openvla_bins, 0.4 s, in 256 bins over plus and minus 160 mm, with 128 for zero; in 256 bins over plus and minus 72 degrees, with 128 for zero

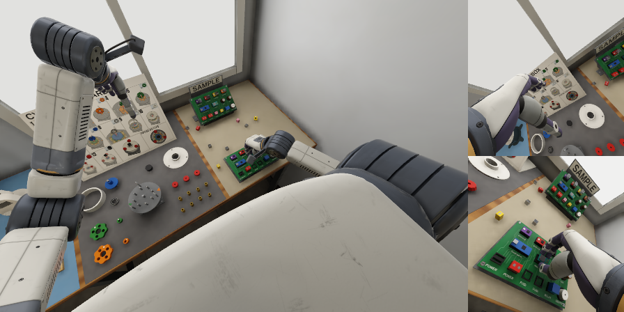R 78 -3 763, 0 51 86, -55 -71 43, 13, tips 15 31 124, 24 60 125, 6 59 125, -10 42 57, -22 42 52. L -312 -158 507, 0 52 86, 53 73 -44, 96, tips 15 12 123, 21 -106 124, 4 -106 125, -13 -107 122, -28 -104 102. Base. Camera 688, 0 -52 -86

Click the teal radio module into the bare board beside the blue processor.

128 128 128 128 128 128 53 128 122 129 129 132 129 128 132 128 128 128 128 128 128 128 128 128 128 128 128 128 255 128 128 128 128 128 128 128 128 128 128 128 128 128 128 128 128 128 128
